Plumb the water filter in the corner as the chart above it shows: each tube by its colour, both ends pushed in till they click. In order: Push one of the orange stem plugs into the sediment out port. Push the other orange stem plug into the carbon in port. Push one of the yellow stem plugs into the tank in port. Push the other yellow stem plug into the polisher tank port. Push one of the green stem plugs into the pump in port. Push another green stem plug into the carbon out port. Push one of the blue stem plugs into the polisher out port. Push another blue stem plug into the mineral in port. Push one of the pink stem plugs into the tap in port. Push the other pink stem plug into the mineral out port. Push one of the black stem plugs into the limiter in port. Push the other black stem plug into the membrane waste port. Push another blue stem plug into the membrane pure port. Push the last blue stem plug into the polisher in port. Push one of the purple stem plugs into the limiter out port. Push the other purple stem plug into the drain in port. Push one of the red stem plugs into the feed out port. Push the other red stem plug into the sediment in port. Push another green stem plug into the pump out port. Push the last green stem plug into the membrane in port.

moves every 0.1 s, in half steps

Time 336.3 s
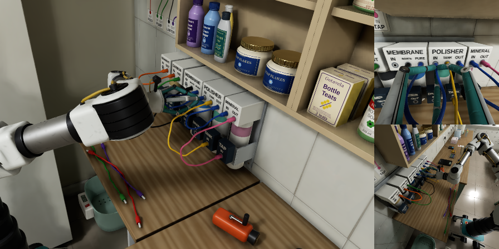C533 R515629491588513546535549420003t500492698i506503698m493505699e469579380

hold
R504498505
R509500508
R515500513e500498504
R519502515e501502505
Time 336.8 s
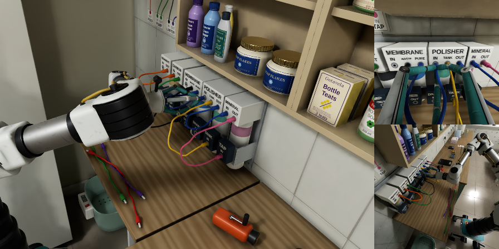C533 R515629492588512546535549420003t500492698i506503698m494505699e469579380

R524500518
R526500519
R524500518
hold
